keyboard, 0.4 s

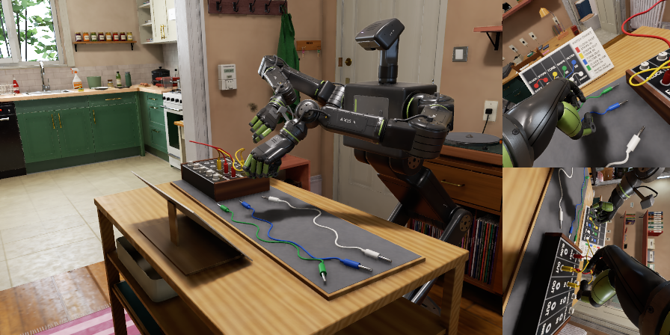R -5 290 1362, -71 70 -5, 3 -3 -100, 13, tips 18 27 106, 17 67 108, 6 44 74, -10 40 67, -21 39 59. L 14 339 1089, -18 97 17, 88 8 46, 13, tips 17 -27 107, 17 -67 108, 6 -44 74, -10 -40 66, -21 -39 60. Base. Camera 450, -1 27 96, 100 3 0

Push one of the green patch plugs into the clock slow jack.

R> a7 r24 w75 e14 x1 L> a73 f47 w2 i10 q1 j3 x1
